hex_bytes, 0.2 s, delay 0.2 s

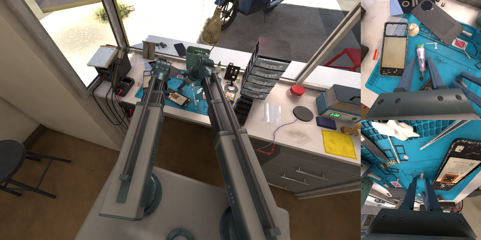R 3 651 640, -44 85 29, -55 0 -84, 20. L -105 650 673, -12 85 52, 98 1 21, 33. Camera 672, 0 85 53, 100 0 0

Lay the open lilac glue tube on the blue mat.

7E78027DA7FE7A1802BED80A7FD7EF7F682C7F9975
